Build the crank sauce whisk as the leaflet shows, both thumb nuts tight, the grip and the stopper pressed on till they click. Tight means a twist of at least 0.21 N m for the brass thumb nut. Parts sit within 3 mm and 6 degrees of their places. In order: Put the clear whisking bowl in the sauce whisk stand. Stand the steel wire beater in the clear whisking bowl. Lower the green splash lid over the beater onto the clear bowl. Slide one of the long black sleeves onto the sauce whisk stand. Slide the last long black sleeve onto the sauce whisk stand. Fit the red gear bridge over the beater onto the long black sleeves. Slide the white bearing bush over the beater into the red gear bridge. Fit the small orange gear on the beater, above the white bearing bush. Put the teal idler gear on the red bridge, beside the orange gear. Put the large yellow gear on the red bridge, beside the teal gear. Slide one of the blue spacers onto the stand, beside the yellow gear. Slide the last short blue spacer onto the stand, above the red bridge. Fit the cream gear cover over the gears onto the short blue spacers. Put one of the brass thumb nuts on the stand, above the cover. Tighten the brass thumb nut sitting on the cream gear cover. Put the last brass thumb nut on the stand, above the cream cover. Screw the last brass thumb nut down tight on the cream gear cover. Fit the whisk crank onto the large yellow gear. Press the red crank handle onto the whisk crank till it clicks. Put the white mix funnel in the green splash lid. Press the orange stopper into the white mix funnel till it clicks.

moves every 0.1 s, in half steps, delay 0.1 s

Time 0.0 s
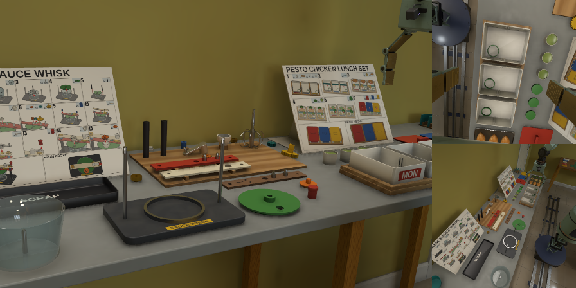C515 R638544571500600500451500587176e646365500

hold
B504500500
B513500500
B525500500
B538500500
B549500500
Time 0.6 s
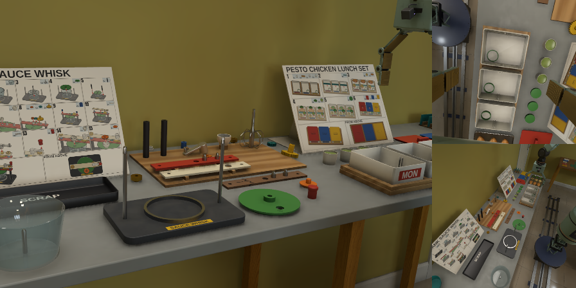C515 R633544568500600500451500587176e642366497

B557500500
B561500500
B562500500
B560500500
B555500500
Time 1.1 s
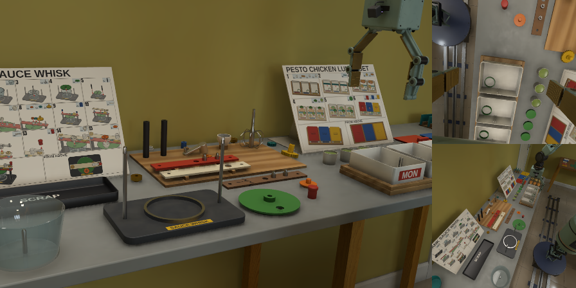C515 R606544553500600500451500587176e617365483

B548500499
B538500499
B526500500
B513500501
hold
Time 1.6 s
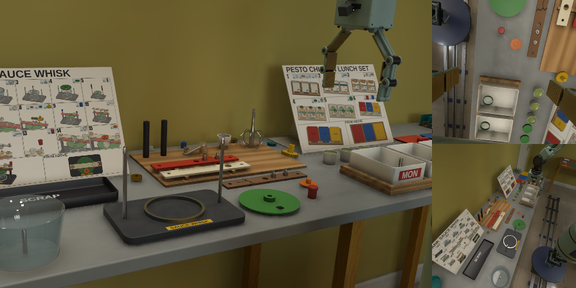C515 R588544543501600500451500587176e596365472

hold
hold
hold
hold
R483498488
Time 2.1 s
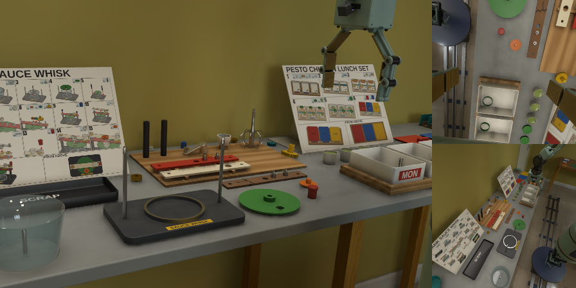C515 R588544543500600500451500587176e596365471

R461494475
R429488456
R407486443
R395484434
R392482432
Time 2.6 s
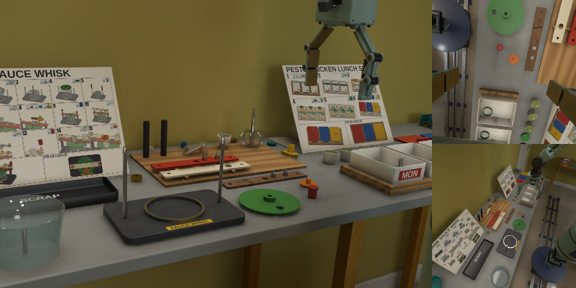C515 R573541533501600501451500587176e589362465

R392484432
R390484431
R390484431
R390484431
R390484431
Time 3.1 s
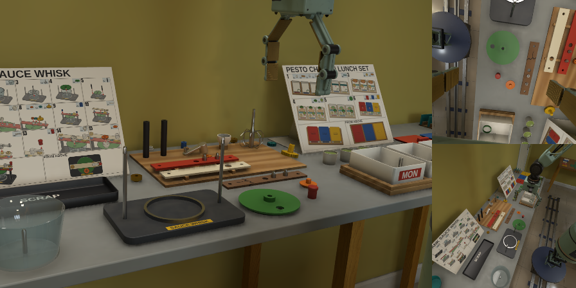C515 R545537515502600502451499587176e574357452

R390484431
R390484431
R390484433
R390484431
R390484431
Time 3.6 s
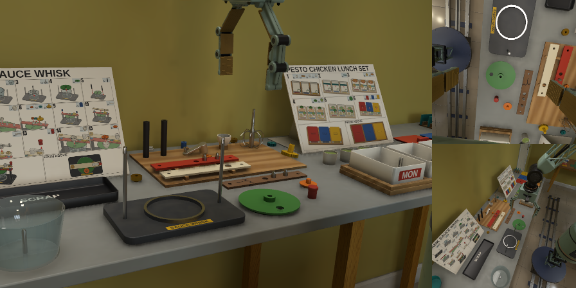C515 R516533497502600502451499587176e561355440

R390482431
R390482431
R390484431
R388484433
R390484433
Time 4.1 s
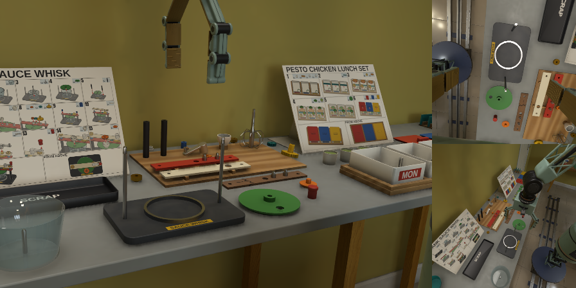C515 R488528479502600502451499587176e549355429

R390484431
R390486431
R388486431
R388484431
R390484431
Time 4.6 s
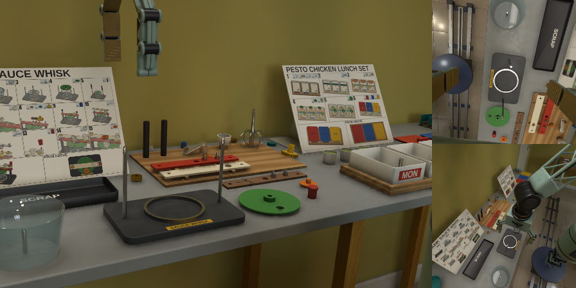C515 R460524461502600501451500587176e535358420

R390484433
R388484433
R390484433
R398488437
R419490450
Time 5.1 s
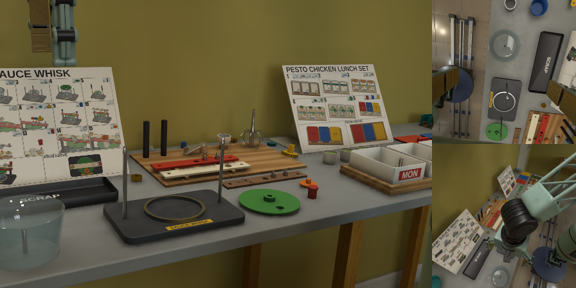C515 R432519443502600501451500587176e521364411

R442492465
R469496483
hold
hold
hold
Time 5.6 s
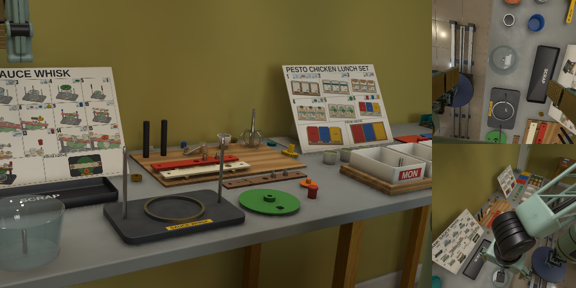C515 R422518437501600501451500587176e514368408

hold
hold
R500502500
R500508500e500510500
R500520500e500520500
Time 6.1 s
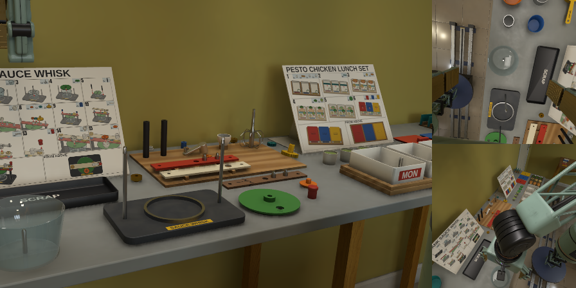C515 R422519437500600500451500587176e515367408

R500530500e500532500
R500538500e500538500
R500548500e498544500
R500554500e496546501
R500552500e496546501
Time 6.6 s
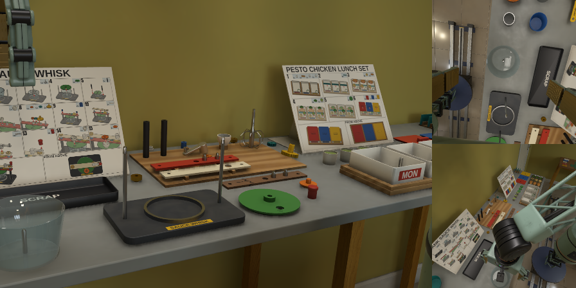C515 R422528437500600500451500587176e515376408

R500544500e500544500
R500540500e502542500
R500542500e500542500
R500542500e500542500
R500544500e500544500
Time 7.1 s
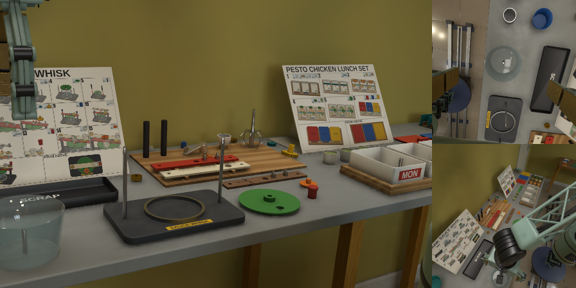C515 R422540437500600500451500587176e514387409

R500544500e500544500
R500542500e500544500
R500542500e500544500
R500544500e500544500
R500544500e500544500
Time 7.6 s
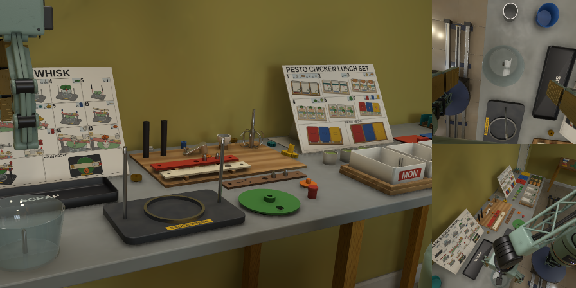C515 R422553437500600500451500587176e514401409

R500542500e500544500
R500542500e500544500
R500544500e500544500
R500544500e500544500
R500544500e500544500
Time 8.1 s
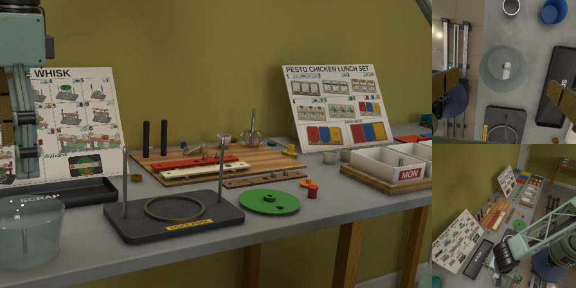C515 R422563437500600500451500587176e514410409

R500544500e500544500
R500544500e500544500
R500540500e502542500
R500534500e504540499
R500524500e505532497
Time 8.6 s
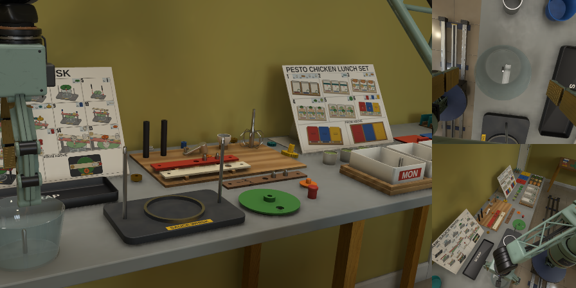C515 R422574437500600500451500587176e515421409

R500514500e504520499
hold
hold
hold
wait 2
R501516498500500500488
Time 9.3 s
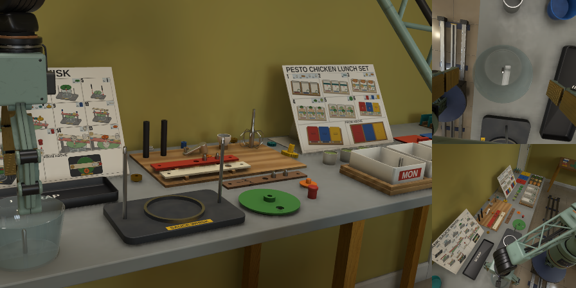C515 R422576437500600500451500587176e515426408

R501534496
R501550496
R500550498
R502540500
R500526500
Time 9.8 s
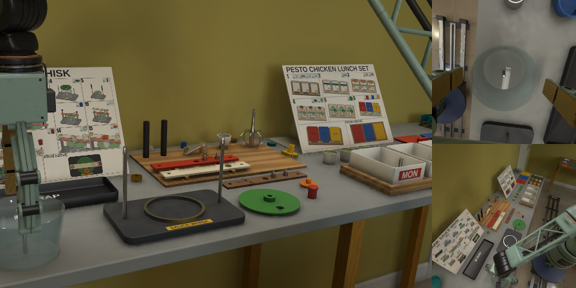C515 R422585437500600500451500587164e511429409

R500512500
hold
hold
hold
R500500500500500500460
R500500500500500500460
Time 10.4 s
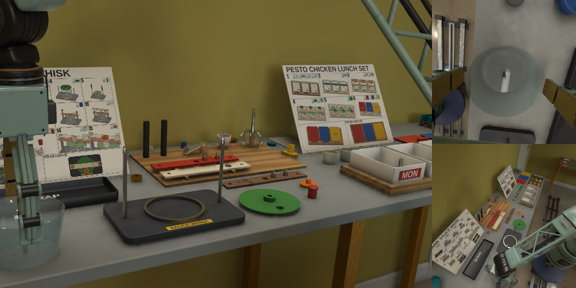C515 R422589437500600500451500587164e510430410

R500500500500500500460
R500500500500500500460
R500500500500500500460
R500500500500500500490
R500500500500500500490
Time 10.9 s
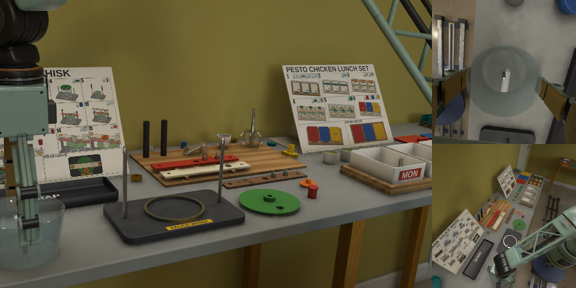C515 R422588437500600500451500587138e510430410

R500500500500500500490
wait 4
R500472500
R502440501
R512408507
R523398517
R540390529
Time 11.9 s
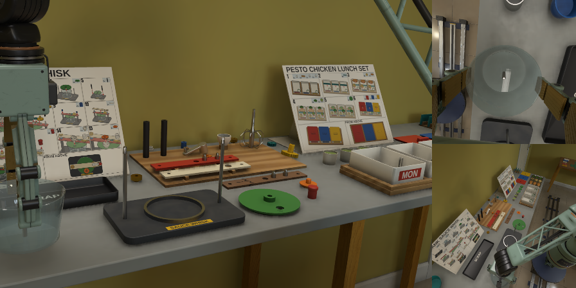C515 R423578437499600501451499587137e516425408

R552388536
R558390543
R563394546
R574412556
R588436564
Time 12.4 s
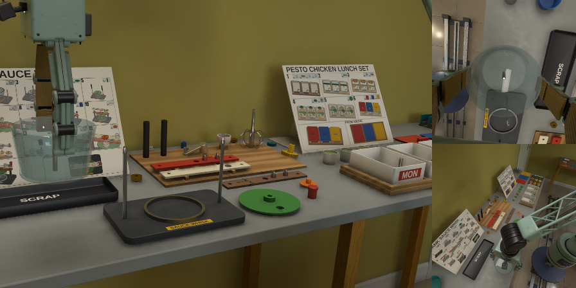C515 R436550447498600500451499587137e536414408

R599464572
R604484577
R606496578
R609500580
R608500578
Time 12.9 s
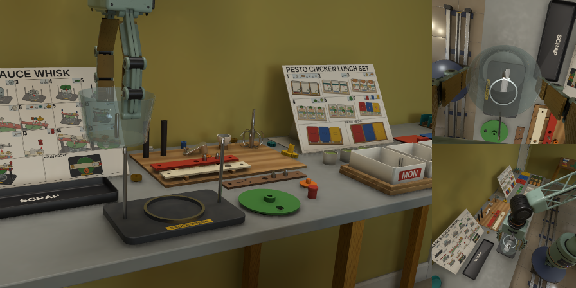C515 R460540465498600499451500587137e554407411

R603506575
R583524560
R556546542
R528568520
R510578508
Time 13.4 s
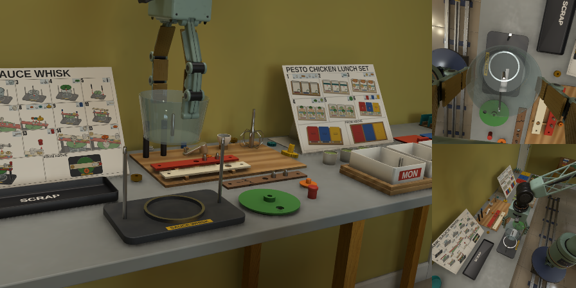C515 R483545481498600499451500587137e564405415

R500584502
R500582500
R500582500
R501578498
R500566500
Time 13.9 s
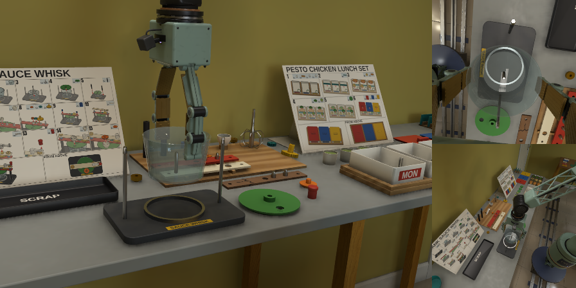C515 R484566482501600500451501587137e555409422

R500548500
R500524500
hold
hold
hold
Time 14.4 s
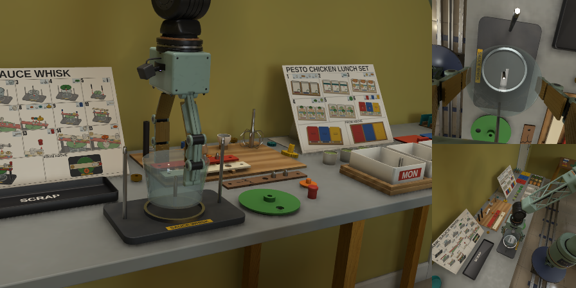C515 R484577482500600500451500587137e551412426

R499518502
R499534502
R499536502
R500520500
R500512500
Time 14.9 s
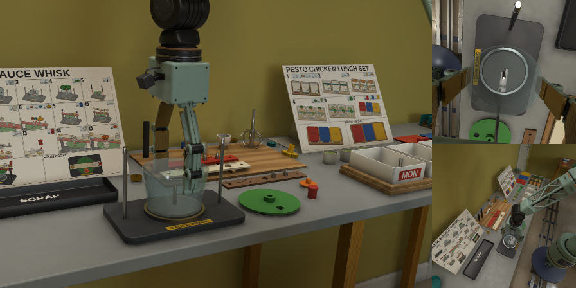C515 R484582483501600500451501587137e548414429

R500512500
hold
hold
R500502500500502500517
hold
hold
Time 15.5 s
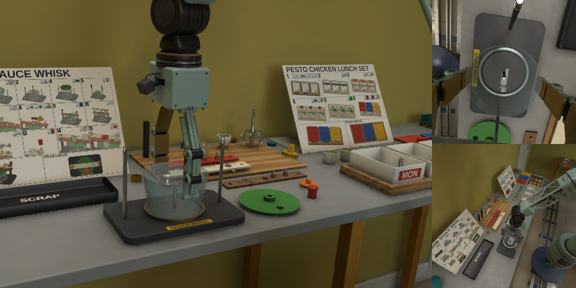C515 R484584483500600500451500587137e547415430

hold
hold
hold
R500474500
R500446500
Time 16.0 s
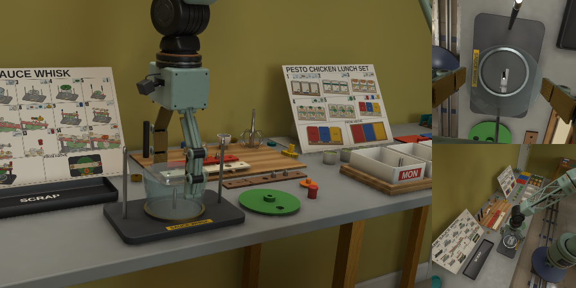C515 R484584483500600500452500588155e547415430

R501428498
R500436500
R500462500
R500486500
hold
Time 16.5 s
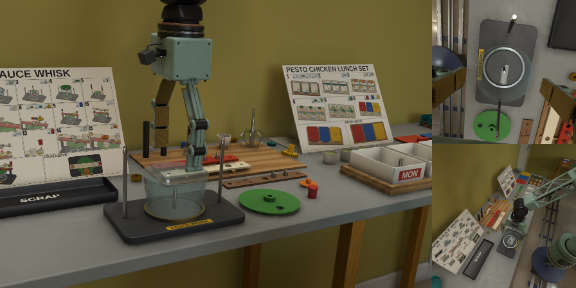C515 R484570482500600501452499588155e554410424

hold
R500488500500498498460
R500476500500498498460
R500460500500500500460
R501452504500500500460
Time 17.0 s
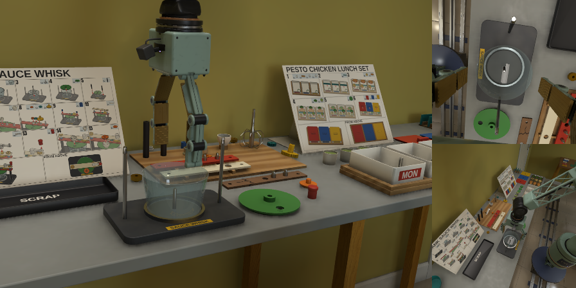C515 R484567482501600500451500587143e554410423

R508446523500502500460
R518450547500502500460
R531472581500504500460
R539492606500506500460
R545506621500508498460
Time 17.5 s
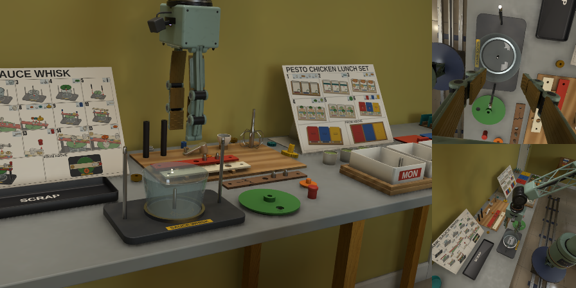C515 R488556494500600500453499588071e560408423

R547508622500508498462
R545506623502506500500
R546508625504506499500
R547508622506506499500
R545508623506508499500
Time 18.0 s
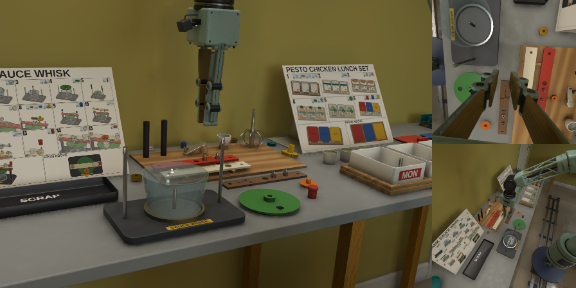C515 R500557526499600498458502591026e560415442

R545508623506508499500
R545508623503506497500
R547508622504506499500
R546510625504506499500
R547510622506508499500
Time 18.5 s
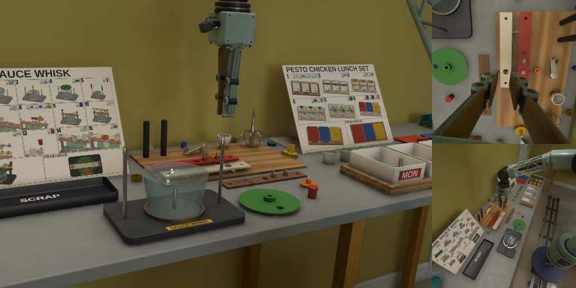C515 R511559557500600498464502593026e561424462

R543510623506508499500
R547510620506506499500
R545508623504506499500
R545510623504506499500
R546510625504506499500
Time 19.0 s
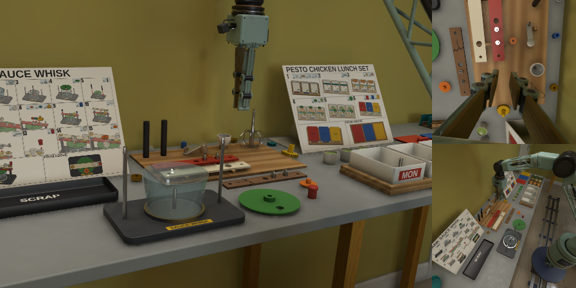C515 R523560589500600498470502595026e564439483

R545510621506508500500
R541510613506508500500
R533508589
R522508564504502499500
R512504532
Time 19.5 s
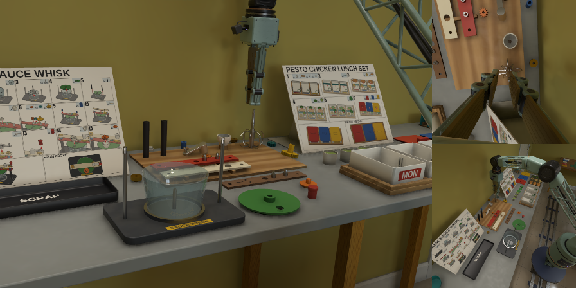C515 R533562616500600498475502597026e567460504

R503504514
hold
R498500500
R500502500
R500520500
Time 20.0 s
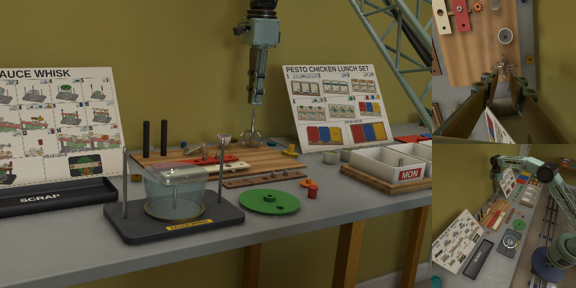C515 R534562618500600500475500597026e568463506

R498542500
R498558500
R500558500
R500546500
R500528500
